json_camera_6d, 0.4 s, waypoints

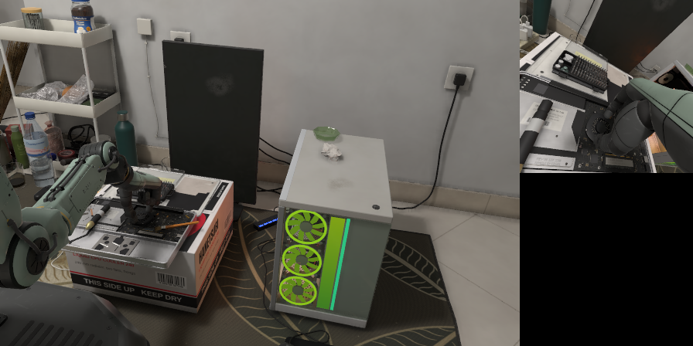R -332 110 1148, -5 87 49, 50 -40 77, 23, tips 19 27 149, 19 85 150, 8 54 76, -14 51 68. Camera 943, 5 -87 -49
{"arm": {"position": [-0.332, 0.110, 1.148], "rotation": [-0.865, -0.281, 0.416, 0.500, -0.403, 0.767], "gripper": 0.023, "thumb": [0.019, 0.027, 0.149], "index": [0.019, 0.085, 0.150], "middle": [0.008, 0.054, 0.076], "ring": [-0.014, 0.051, 0.068]}}

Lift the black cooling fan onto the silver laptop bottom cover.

{"arm": {"position": [-0.310, 0.061, 1.156], "rotation": [-0.865, -0.281, 0.416, 0.500, -0.404, 0.766], "gripper": 0.007, "thumb": [0.021, 0.045, 0.145], "index": [0.022, 0.067, 0.145], "middle": [0.008, 0.053, 0.077], "ring": [-0.014, 0.051, 0.068]}}
